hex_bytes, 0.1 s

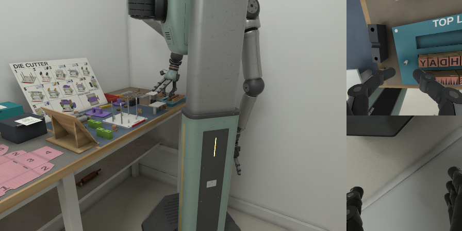R 390 774 1201, 5 100 2, -42 0 91, 126, tips 0 -75 145, 23 74 147, 0 74 147, -23 74 147. L -26 321 1266, -21 97 -15, 67 26 70, 26, tips 0 23 146, 23 -102 129, 0 -21 147, -23 -103 129. Base. Camera 1207, 1 34 94, 100 -2 0

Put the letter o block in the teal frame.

80080080080080080000080080080080080080080080080080080080078F79D81480087DA2DCAB800800800800800800800800800800800800800800800
